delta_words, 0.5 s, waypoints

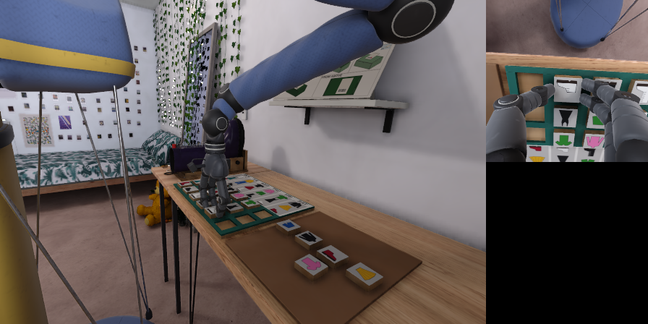R -78 306 649, 0 100 0, -53 0 85, 44, tips 0 -33 176, 15 34 178, -15 34 178. Camera 1083, 1 23 97, 100 -4 0

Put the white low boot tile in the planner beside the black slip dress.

R down 1 near 1 cw 1 open 6t500497500i500503500m500503500
